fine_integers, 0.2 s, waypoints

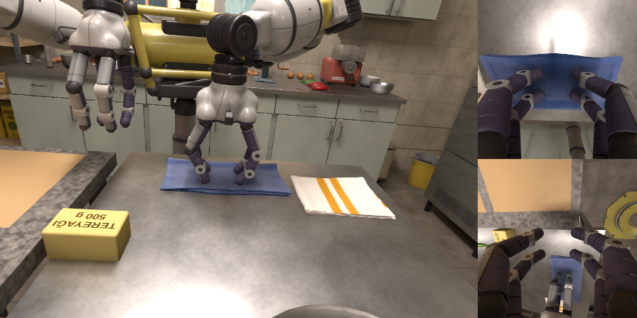R 662 -254 152, 20 -5 -98, -95 24 -21, 63, tips 29 -44 235, 29 44 235, -29 44 234, -29 -44 235. L 728 29 29, 0 0 -100, -20 -98 0, 63, tips 29 44 235, 29 -44 235, -29 -44 234, -29 44 234. Camera 1391 -134 388, -87 27 -42, 26 96 9
66244,-25393,15162,-18427,23698,-2493,6274,2946,-4404,23457,2948,4430,23455,-2948,4411,23443,-2948,-4401,23463,72815,2940,2891,-31239,3093,22,6253,2942,4407,23489,2948,-4406,23458,-2948,-4397,23432,-2948,4409,23427

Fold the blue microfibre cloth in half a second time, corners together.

66276,-25409,15144,-18426,23702,-2487,6283,2946,-4419,23497,2948,4418,23462,-2948,4445,23425,-2948,-4434,23467,72874,2999,2641,-31241,3096,15,6283,2943,4416,23393,2948,-4398,23470,-2948,-4420,23442,-2948,4404,23438
